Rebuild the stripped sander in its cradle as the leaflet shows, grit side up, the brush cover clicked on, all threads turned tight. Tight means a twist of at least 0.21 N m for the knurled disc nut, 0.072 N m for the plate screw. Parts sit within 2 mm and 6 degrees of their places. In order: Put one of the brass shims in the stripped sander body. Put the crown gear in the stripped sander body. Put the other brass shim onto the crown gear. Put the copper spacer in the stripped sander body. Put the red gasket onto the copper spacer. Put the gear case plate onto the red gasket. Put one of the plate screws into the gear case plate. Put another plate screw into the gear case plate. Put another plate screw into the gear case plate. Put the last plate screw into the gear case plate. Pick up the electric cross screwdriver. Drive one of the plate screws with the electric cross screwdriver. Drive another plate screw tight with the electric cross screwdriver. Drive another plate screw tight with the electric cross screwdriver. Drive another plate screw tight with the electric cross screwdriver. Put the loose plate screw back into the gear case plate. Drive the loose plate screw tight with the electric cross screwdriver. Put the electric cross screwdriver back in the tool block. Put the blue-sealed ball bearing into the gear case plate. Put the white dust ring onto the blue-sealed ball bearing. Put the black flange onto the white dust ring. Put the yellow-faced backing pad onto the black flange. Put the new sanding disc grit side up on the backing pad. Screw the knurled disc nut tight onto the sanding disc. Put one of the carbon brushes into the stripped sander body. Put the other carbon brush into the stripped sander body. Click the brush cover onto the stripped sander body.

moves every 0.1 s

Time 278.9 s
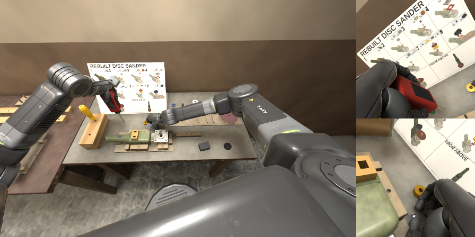C554 R463658345478597488436495577006t517531606i518562608m506543575r490540566l478539560e560579325 L430601344500600500511500401036t516480624i520429626m504429626r487431621l472433609e386579261 E483553

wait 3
R501499499
hold
hold
Rt500504501i500495500
hold
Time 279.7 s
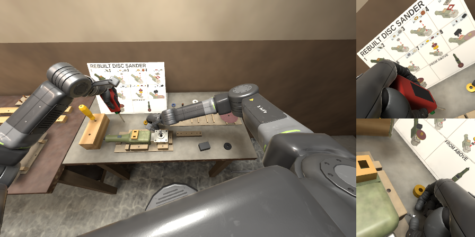C554 R463658345478597488436495577003t517533607i518560608m506543574r490540566l478539560e560579325 L430601344500600500511500401036t515480624i520429626m504429626r487431621l472433609e386579261 E483553

Rt500504500i501495500
Ri501495500
Rt500502500i501495500
Rt500502500i500495500
Rt500499499i500499499
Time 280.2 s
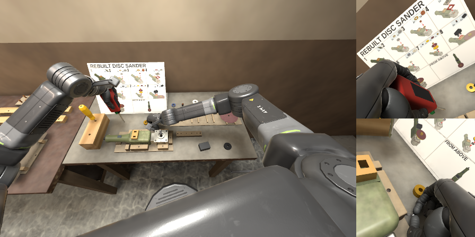C554 R463658345478597489436495577000t517536607i519554609m506543574r490540566l478539560e560579325 L430601344500600500511500401036t515480624i520429626m504429626r487431621l472433609e386579261 E483553

Rt500502498i500497498m500500497r500500498l500500498
R501500499i501497498r500500497l501500497
Rm500500497r500500497
R500500499t501503499m500500497r500500497l501501498
R500500499m500500497r500501498
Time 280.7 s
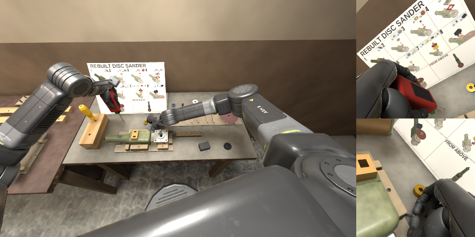C554 R463658345478597489436495577000t517535606i519553608m506544570r490540562l479540556e560579325 L430600344500600500511500401036t515480624i520429626m504429626r487431621l472433609e386579261 E483553

Rr500501498l500501499
hold
hold
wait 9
R501497499
R501495499
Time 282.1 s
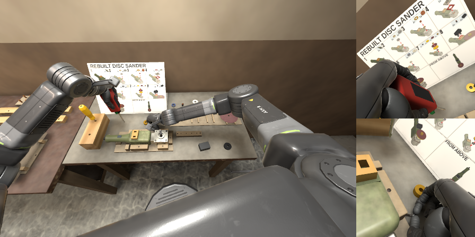C554 R463658345478597488436495577000t517536607i519553608m506544569r490541561l479540555e560579325 L430601344500600500511500401036t515480624i520429626m504429626r487431621l472433609e386579261 E483553

R501492499
R501490499
R501487499
R500485499
R500488499
